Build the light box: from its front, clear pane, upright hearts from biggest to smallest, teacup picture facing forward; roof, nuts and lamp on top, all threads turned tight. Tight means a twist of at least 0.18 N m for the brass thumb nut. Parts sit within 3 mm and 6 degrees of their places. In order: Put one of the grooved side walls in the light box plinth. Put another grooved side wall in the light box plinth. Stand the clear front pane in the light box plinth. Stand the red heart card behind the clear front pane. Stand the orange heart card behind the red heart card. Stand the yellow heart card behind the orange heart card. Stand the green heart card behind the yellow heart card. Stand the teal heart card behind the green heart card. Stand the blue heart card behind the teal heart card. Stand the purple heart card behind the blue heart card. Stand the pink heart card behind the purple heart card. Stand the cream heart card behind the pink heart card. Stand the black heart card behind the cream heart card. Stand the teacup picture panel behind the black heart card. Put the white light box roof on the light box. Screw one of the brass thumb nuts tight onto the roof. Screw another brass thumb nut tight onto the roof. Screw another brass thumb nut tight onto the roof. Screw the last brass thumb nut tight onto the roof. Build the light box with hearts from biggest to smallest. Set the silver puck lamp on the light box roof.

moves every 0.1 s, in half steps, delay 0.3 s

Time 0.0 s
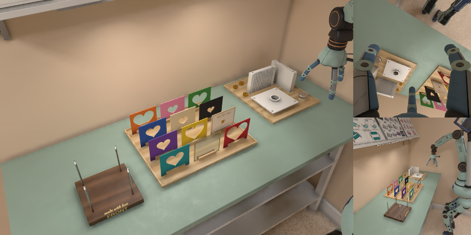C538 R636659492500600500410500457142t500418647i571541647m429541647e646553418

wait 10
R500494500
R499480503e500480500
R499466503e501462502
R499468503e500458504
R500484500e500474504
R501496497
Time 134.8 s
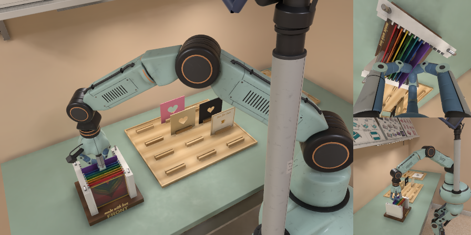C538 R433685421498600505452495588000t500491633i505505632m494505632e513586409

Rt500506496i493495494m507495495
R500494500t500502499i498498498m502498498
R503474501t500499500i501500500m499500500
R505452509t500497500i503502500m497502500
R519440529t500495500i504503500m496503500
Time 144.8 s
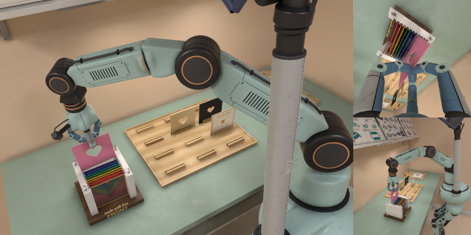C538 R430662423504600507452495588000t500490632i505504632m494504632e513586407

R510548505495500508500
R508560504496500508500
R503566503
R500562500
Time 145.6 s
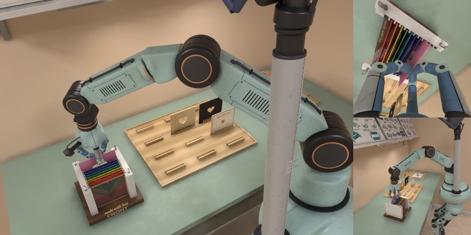C538 R432681424499600505452495588000t500490632i505504632m494504632e513586410

hold
R500502500
hold
hold
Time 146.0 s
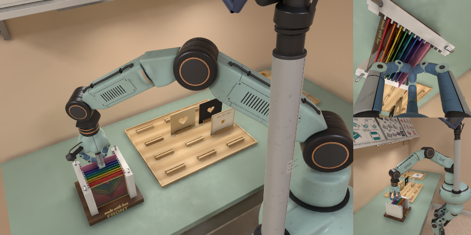C538 R432685424498600504452496588000t500490632i505504632m494504632e512588410

Rt500506496i493495494m508495494
R500494500t500502499i497498498m503498498
R500476500t500499500i501500500m499500500
R506456504t500497500i503502500m497502500
R520444520t500495500i504503500m496503500
R537444537t500483500i514508500m486508500
R552454555t500486500i514507501
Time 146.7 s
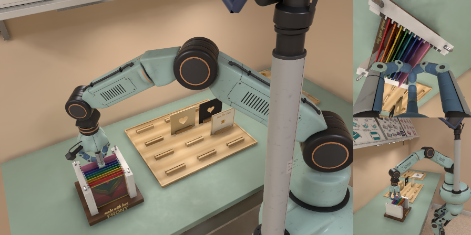C538 R432683424498600504452496588001t500490633i506505632m493505633e512587410

R563470566499500498500t500490500
R569490571t500498500
R572504574
R572510574497500499500m499500500
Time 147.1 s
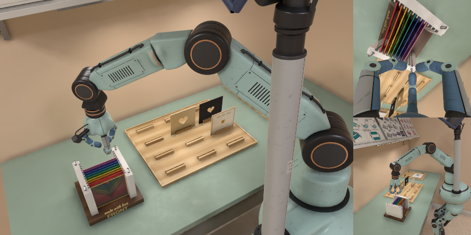C538 R440672431498600504452495588026t500476633i516511632m483511633e520578413

R572512574
R572516574
R569516572499498498500
R571516572
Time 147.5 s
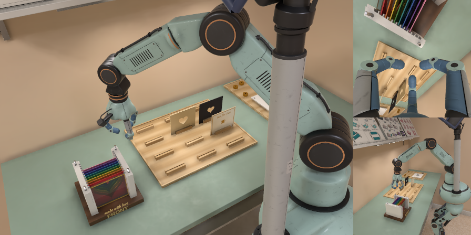C538 R457672449498600503452497588035t500474633i522513633m479513633e531569422

R572516574499500498500
R572516574
R572518574499500498500
R571518572
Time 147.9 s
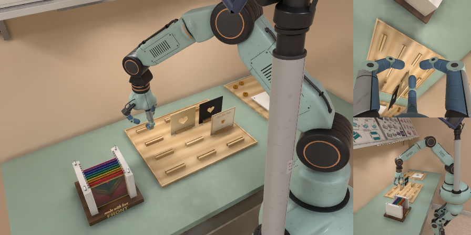C538 R473676465499600502451498587035t500474633i522513633m478513633e538567429

R571518572499500498500
R569516572
R569516571
R558516558500500500500
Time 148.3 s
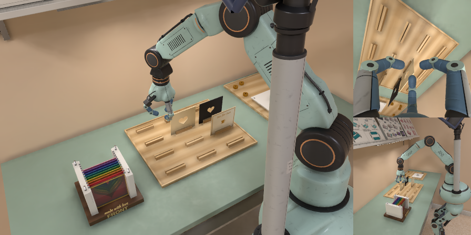C538 R488679481500600501451499587035t500474633i522513633m478513633e544567436

R541512542
R522506524
hold
hold
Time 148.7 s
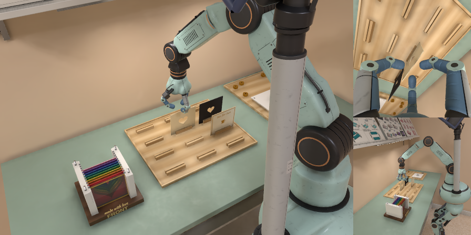C538 R501682493500600500451500587035t500474633i522513633m478513633e548569442

hold
hold
hold
hold
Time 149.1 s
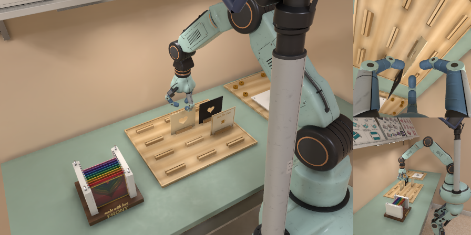C538 R504683496500600500451500587035t500474633i522513633m478513633e549569443

R498514505t500506500i495497500m504497500
R493528511
R495532510499498498500m504497500
R498528505t500501500i499499500m501499500
R500526500500500500500t500501499i497498498m503498498
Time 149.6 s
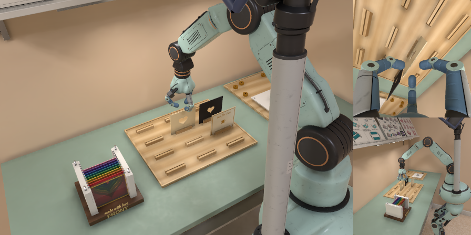C538 R503685497500600500451500587031t500477633i520512633m480512633e549570444

R500524500t500502500i499499500m502499500
R500514500t500502499i495497498m505498498
Rt500499500i500500501m500500501
Rt500501500
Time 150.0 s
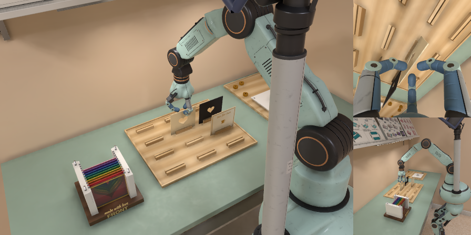C538 R503691498500600500451500587023t500480632i516510632m483509632e546574447

Rt500500501i502501501m499501501
Rt500505500i496497500m504498500
Rt500505500
Rt500505500
Rt500504500i495498500m504497500
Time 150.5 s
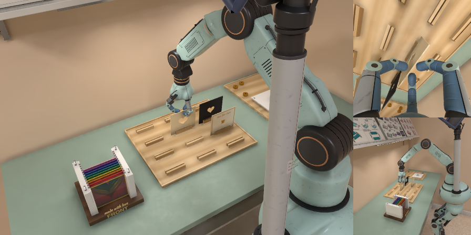C538 R503692498500600500451500587019t500482633i515509633m485509633e546575447

Rt500504500i496498500m504498500
Rt500504500i496498500m504498500
Rt500504500i495497500m504498500
Rt500499500i500499500m504497500
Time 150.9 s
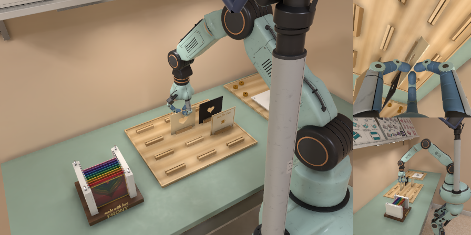C538 R503692498500600500451500587007t500488633i509506633m490506633e546575447

Rm504497500
Rt500502499i497498498m502499499
Rt500507497i492496495m505497495
Rt500510495i489494492m508495492
Rt500510494i488493491m510494491
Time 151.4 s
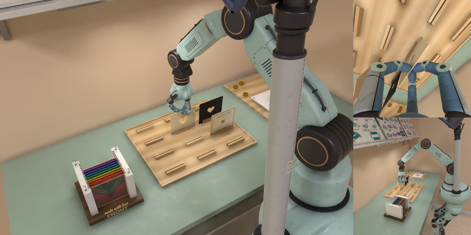C538 R503692498500600500451500587003t500488633i508505633m493504633e546575447

hold
hold
R500476500i488492490
R499448498
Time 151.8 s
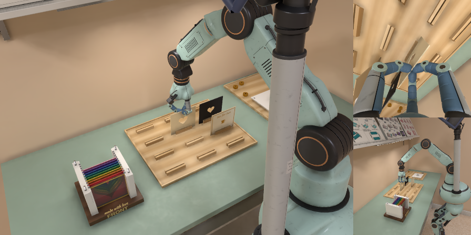C538 R503692498500600500451500587001t500491633i507505633m493505633e546575447

R492422490
R480412480
R461418463
R446426445500500500500
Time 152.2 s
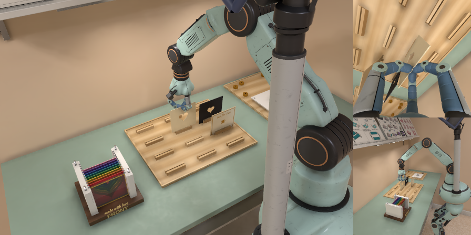C538 R502682497500600500451500587001t500491633i507505633m493505633e548570443

R435440434
R429452430
R426462427500500500500
R424466426501502502500
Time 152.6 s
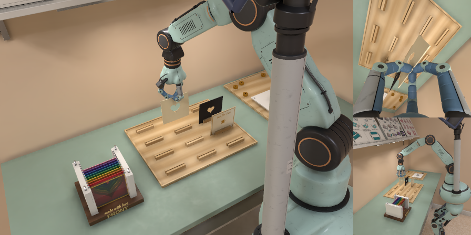C538 R491666486500600501451499587001t500491633i507505633m493505633e548564435

R423470424
R425472423501500502500
R422474422
R423478424501500502500
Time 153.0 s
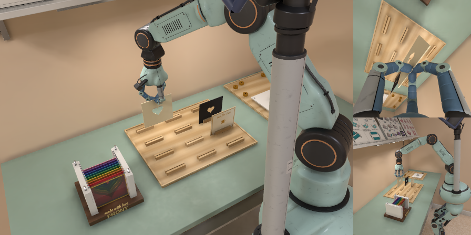C538 R477660472500600501451499587001t500491633i507505633m493505633e544563429

R422484422
R424486422501500502500
R421492420
R422496422501500502500
